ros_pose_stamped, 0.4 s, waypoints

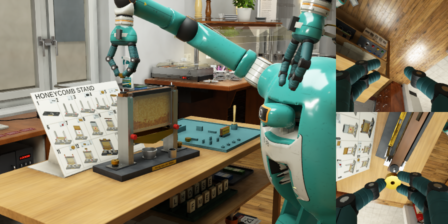R 556 -285 336, 10 10 -99, -75 67 -1, 16, tips 0 -18 145, 12 16 146, -12 14 146. L 376 324 365, 26 -10 -96, 44 90 3, 38, tips 0 28 146, 12 -27 146, -12 -27 147. Base. Camera 1004 1061 480, -41 -89 -19, -91 41 0
right_pose: {position: {x: 0.5564, y: -0.2849, z: 0.3364}, orientation: {x: -0.407, y: 0.911, z: 0.025, w: 0.064}}
right_gripper: {position: 0.0160}
right_thumb: {thumb_x: 0.0000, thumb_y: -0.0178, thumb_z: 0.1450}
right_index: {index_x: 0.0115, index_y: 0.0165, index_z: 0.1463}
right_middle: {middle_x: -0.0115, middle_y: 0.0141, middle_z: 0.1463}
left_pose: {position: {x: 0.3763, y: 0.3237, z: 0.3648}, orientation: {x: 0.226, y: 0.964, z: -0.018, w: 0.137}}
left_gripper: {position: 0.0379}
left_thumb: {thumb_x: 0.0000, thumb_y: 0.0283, thumb_z: 0.1457}
left_index: {index_x: 0.0115, index_y: -0.0268, index_z: 0.1465}
left_middle: {middle_x: -0.0115, middle_y: -0.0266, middle_z: 0.1467}
base: {forward: 0.0000, left: 0.0000, turn_left: 0.000}

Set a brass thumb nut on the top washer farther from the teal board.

right_pose: {position: {x: 0.5582, y: -0.2770, z: 0.3344}, orientation: {x: -0.407, y: 0.911, z: 0.025, w: 0.064}}
right_gripper: {position: 0.0010}
right_thumb: {thumb_x: 0.0000, thumb_y: -0.0064, thumb_z: 0.1408}
right_index: {index_x: 0.0115, index_y: 0.0073, index_z: 0.1431}
right_middle: {middle_x: -0.0115, middle_y: 0.0048, middle_z: 0.1430}
left_pose: {position: {x: 0.3763, y: 0.3239, z: 0.3647}, orientation: {x: 0.226, y: 0.964, z: -0.018, w: 0.137}}
left_gripper: {position: 0.0380}
left_thumb: {thumb_x: 0.0000, thumb_y: 0.0284, thumb_z: 0.1457}
left_index: {index_x: 0.0115, index_y: -0.0269, index_z: 0.1464}
left_middle: {middle_x: -0.0115, middle_y: -0.0266, middle_z: 0.1469}
